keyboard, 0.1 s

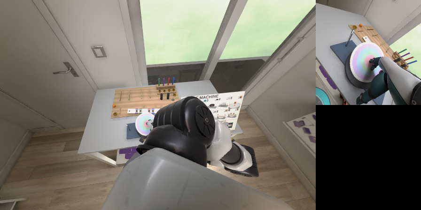R -39 678 289, 0 100 0, -46 0 89, 96, tips 15 -12 123, 26 112 122, 5 90 124, -9 40 66, -21 39 60. Base. Head -67 53. Camera 1549, 0 80 60, 100 0 0

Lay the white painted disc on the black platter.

> index -1 -1 1
